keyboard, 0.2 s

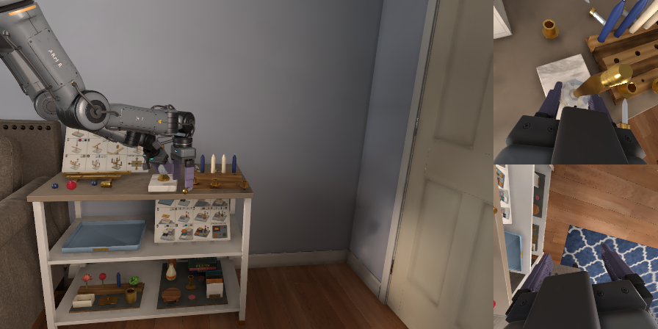R -214 346 1112, 0 100 0, 59 0 -81, 94. L -365 405 1453, 22 78 59, 94 0 -35, 52. Base. Camera 1225, 1 24 97, 100 -5 0

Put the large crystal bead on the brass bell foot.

L> z15
